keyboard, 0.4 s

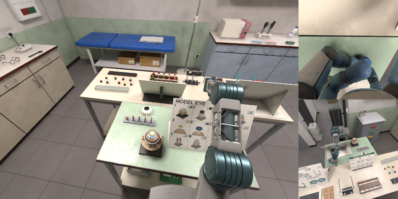R 474 724 590, 30 95 -9, 65 -27 -71, 33, tips 0 14 140, 126 0 136, 0 66 158, 24 0 99. Base. Camera 733, 0 69 72, 100 0 0

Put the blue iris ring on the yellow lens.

> a45 r70 s1 q8 x15
